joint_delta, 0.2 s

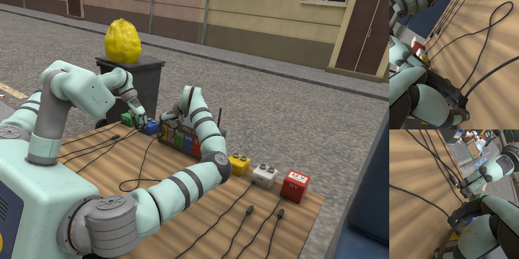R joints 107 39 -50 75 -108 93 114, 615 18 102, 19 2 -98, -9 100 0, 38, tips 13 14 104, 20 65 105, 5 65 105. L joints 102 69 -55 92 144 -90 -17, 584 149 93, 12 1 -99, 0 100 1, 9, tips 13 -26 105, 20 -46 105, 5 -49 105. Torso joints 90. Base. Camera -136 -577 575, 76 49 -42, 57 -81 10

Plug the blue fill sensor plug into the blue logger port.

R463580521571526521486501t500500500i500500500m500500500 L534439482492464524539491t501483495i498509496m499507497 B500500500
